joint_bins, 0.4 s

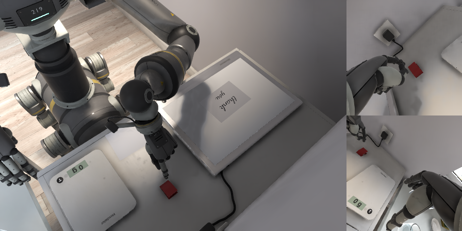R joints 74 59 -34 143 -122 104 -118, 519 -205 215, 0 0 -100, 100 0 0, 81, tips 13 -10 103, 18 89 104, 3 90 105, -11 90 102, -24 88 86. L joints 82 26 -60 104 37 -95 60, 662 49 98, -11 0 -99, -99 0 11, 0, tips 28 -66 79, 25 -92 102, 4 -34 54, -8 -31 50, -18 -32 46. Torso joints 172. Camera 888 -74 725, -41 32 -85, 62 79 0

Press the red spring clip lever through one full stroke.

128 128 128 128 128 128 128 255 128 128 128 128 128 128 128 128 128 128 128 128 128 128 128 142 137 129 172 150 95 155 0 128 128 128 128 128 128 128 128 128 128 128 128 128 128 128 128
